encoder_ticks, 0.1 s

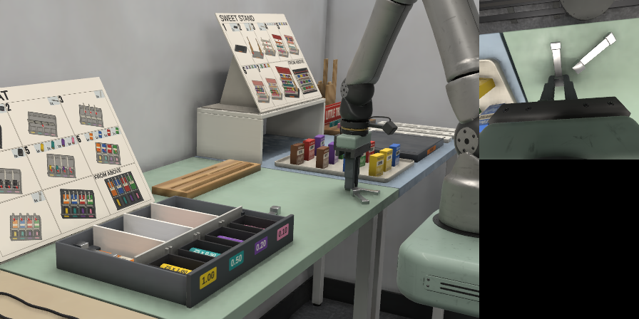R joints 31 23 -3 127 2 30 -36, 372 -221 19, 0 0 -100, 0 100 0, 17. Torso joints 449. Base. Camera -153 1224 415, 49 -84 -22, -86 -50 2
2402,2311,2014,3489,2076,2392,1639,17,449,0,0,2048

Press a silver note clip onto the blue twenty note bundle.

2393,2284,2013,3487,2073,2420,1649,0,449,0,0,2048
